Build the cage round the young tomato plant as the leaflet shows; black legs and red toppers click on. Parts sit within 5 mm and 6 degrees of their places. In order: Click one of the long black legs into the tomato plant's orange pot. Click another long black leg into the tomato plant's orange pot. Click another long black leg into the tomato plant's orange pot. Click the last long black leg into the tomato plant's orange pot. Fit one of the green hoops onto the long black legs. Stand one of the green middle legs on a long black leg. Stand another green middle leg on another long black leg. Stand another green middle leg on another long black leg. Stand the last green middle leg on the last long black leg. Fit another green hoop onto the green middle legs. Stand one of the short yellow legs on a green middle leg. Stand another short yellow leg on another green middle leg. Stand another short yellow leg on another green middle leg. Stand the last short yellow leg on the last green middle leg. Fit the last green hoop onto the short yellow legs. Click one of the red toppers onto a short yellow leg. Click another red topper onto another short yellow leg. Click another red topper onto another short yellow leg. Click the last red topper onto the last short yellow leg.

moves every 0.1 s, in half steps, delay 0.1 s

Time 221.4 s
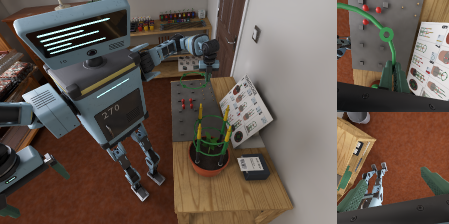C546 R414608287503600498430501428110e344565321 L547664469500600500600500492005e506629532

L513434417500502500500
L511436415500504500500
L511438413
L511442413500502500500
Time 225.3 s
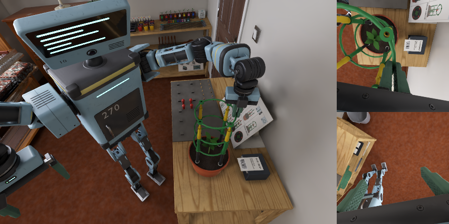C546 R414608287503600498430501428110e344565321 L558638370499600499598501482005e532599442

L500510500
L500510502
L500510500
L500510500
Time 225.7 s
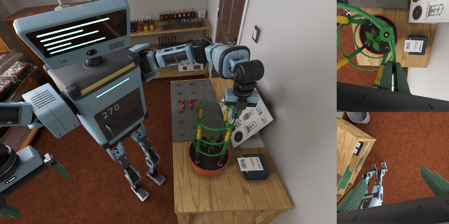C546 R414608287503600498430501428110e344565321 L558641371499600499598501482005e533601443

L500510500
L500510500
L500510500
L500512500
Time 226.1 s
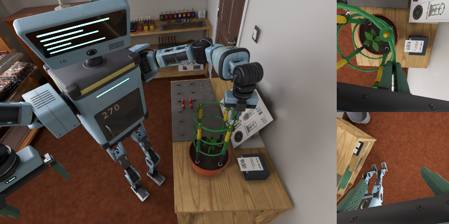C546 R414608287503600498430501428110e344565321 L558643370499600499598501482005e533601443

L500512500
L500510500
L500510500
hold
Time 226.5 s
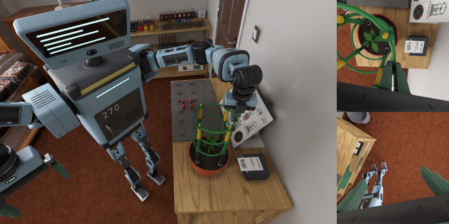C546 R414608287503600498430501428110e344565321 L558645371499600499598501482005e534603443

L500502500
hold
hold
L500500500500500500516
hold
